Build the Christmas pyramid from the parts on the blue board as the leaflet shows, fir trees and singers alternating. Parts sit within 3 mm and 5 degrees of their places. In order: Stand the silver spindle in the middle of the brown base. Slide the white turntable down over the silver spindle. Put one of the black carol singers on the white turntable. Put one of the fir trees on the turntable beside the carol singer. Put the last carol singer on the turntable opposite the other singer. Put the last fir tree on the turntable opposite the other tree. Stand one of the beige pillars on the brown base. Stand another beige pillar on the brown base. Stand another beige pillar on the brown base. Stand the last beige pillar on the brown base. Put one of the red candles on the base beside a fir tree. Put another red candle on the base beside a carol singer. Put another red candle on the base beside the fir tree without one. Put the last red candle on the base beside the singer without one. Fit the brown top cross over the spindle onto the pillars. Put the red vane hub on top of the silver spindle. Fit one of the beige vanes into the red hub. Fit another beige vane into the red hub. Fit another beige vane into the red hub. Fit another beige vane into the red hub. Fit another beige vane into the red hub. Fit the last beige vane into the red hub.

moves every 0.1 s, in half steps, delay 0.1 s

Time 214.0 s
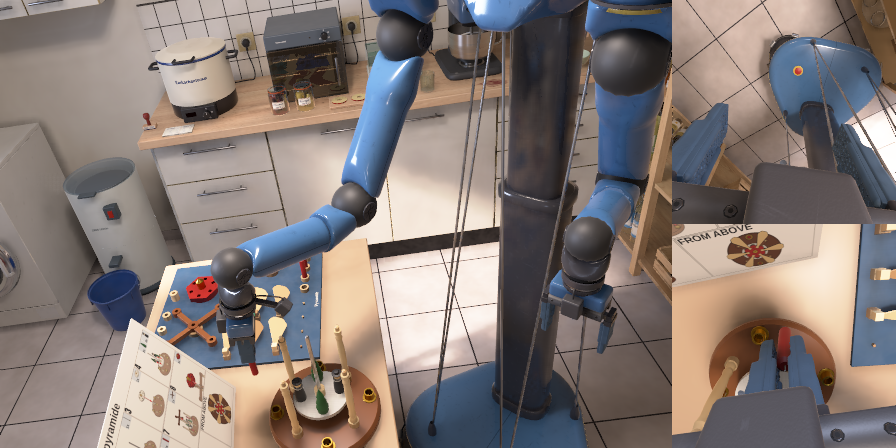C535 R423716436490600500489499599013e484666493 L582715431500600500424500565094e625673497

R529496397
R545498404
R563500414
R576502429
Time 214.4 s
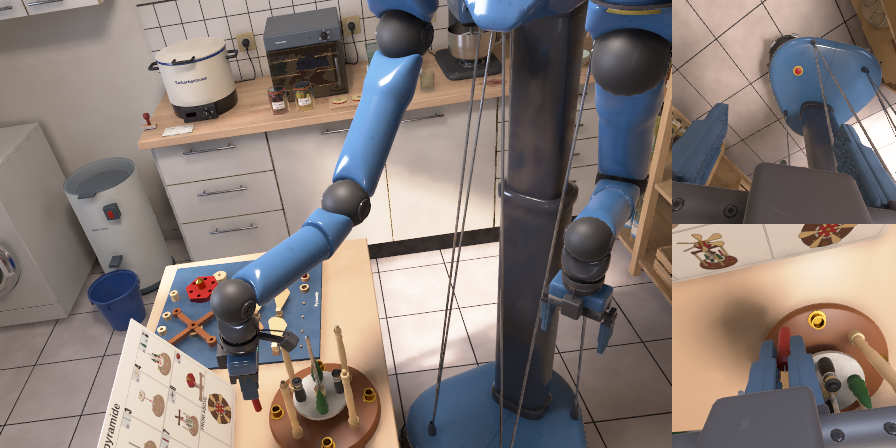C535 R429715413490600499489500599013e482655478 L582715431500600500424500565094e625673497

R584514450
R586530471
R579548500
R566560523
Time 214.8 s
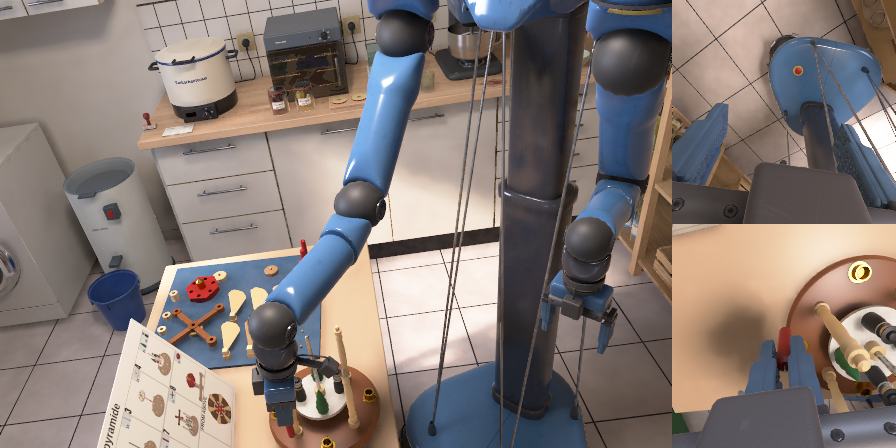C535 R447719401490599499489500599013e490654472 L582715431500600500424500565094e625673497

R546552529
R529536524
R514518513
hold
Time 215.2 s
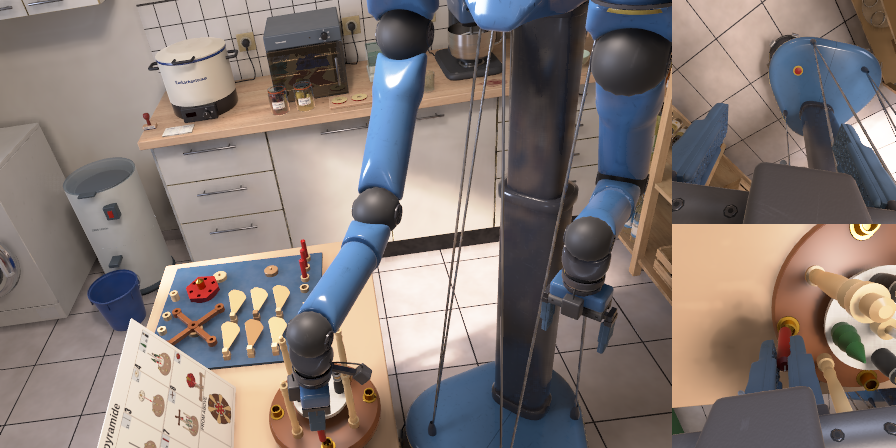C535 R458729406490599499489500599013e497663479 L582715431500600500424500565094e625673497

hold
hold
R500500500
R503502499
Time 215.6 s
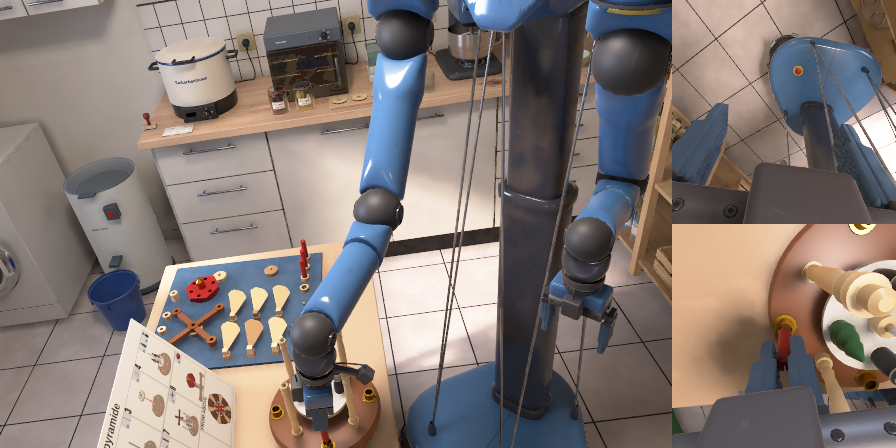C535 R459730406490600499489500599013e497663480 L582715431500600500424500565094e625673497

R503508499
R500514500
R500516500
R500518500
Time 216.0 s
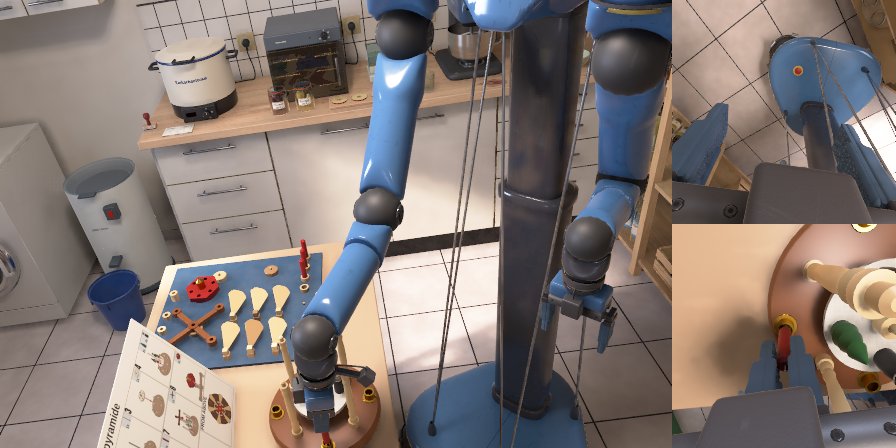C535 R459732406490600499489500599013e497663479 L582715431500600500424500565094e625673497

R500520500
R500522500
R500518500
hold
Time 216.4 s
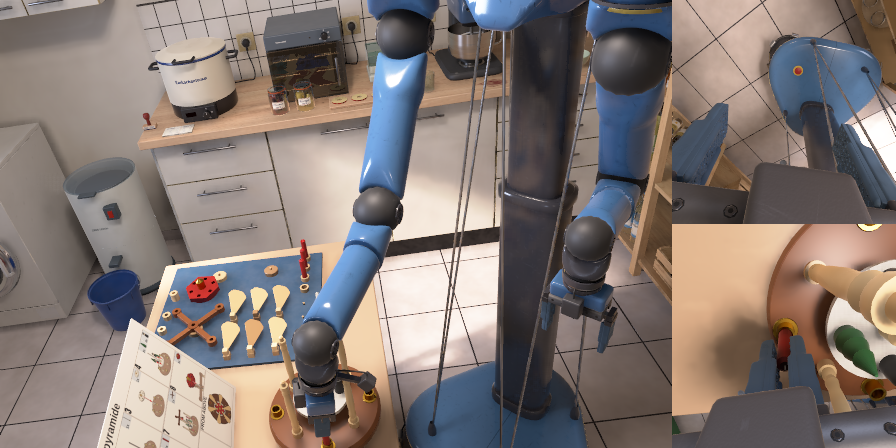C535 R459735406490599499489500599013e497662478 L583715431500600500424500565094e625673497

hold
R500508500
hold
hold
R500506500500500500512
